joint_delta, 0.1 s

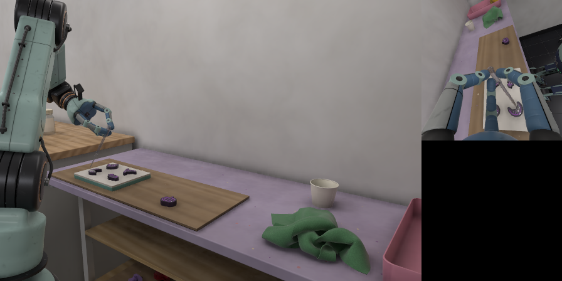R joints -61 21 100 -48 106 -68, 295 211 168, 26 -84 -47, -67 19 -72, 11, tips 0 -13 146, 15 9 146, -9 4 145. Torso joints 149. Camera -215 -677 357, 72 65 -22, 67 -74 1

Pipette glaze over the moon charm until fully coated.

R501509485498503494489t500501500i496497498m502500499
